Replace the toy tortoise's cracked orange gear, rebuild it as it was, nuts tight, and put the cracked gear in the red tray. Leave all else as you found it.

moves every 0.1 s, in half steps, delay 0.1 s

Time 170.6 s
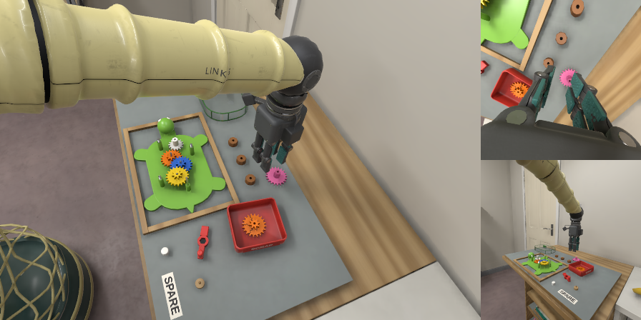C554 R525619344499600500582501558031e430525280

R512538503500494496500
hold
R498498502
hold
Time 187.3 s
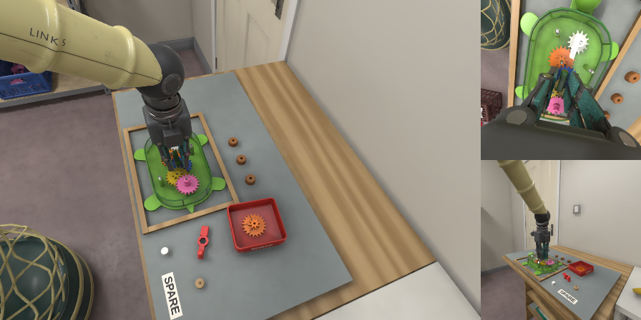C554 R470626345500600500593500536022e399496280

R508466499500482500500e504496474
R520468496500452500503e529508453
R539480496500426500504e552524439
R555492495500410500500e570540436
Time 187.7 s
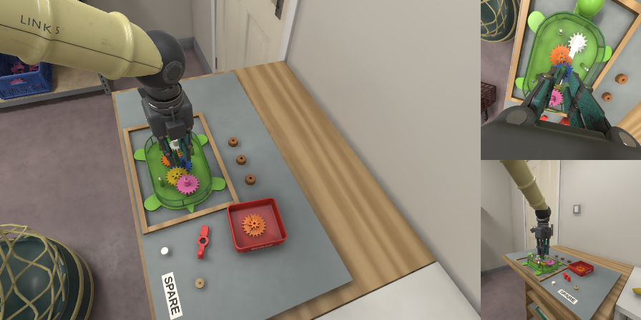C554 R472619345500600500586500552024e400495274

R561498494500402500500e576552439
R563500492500400500500e574558443
R563500492500402498505e569560448
R563500494500402498500e565560456
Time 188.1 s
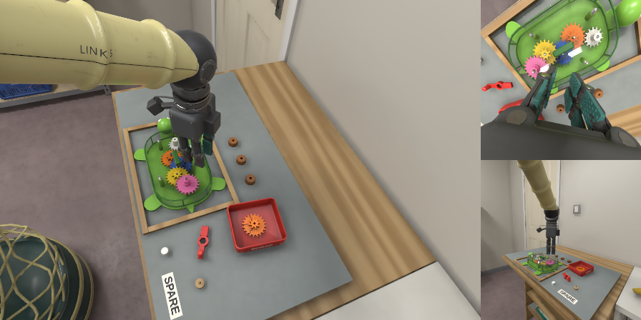C554 R485618344499600500530500595026e416506261

R563500494500400498500e560562464
R565502492500400498500e555564469
R563504492500402498504e550564477
R561506494498402498500e546562482
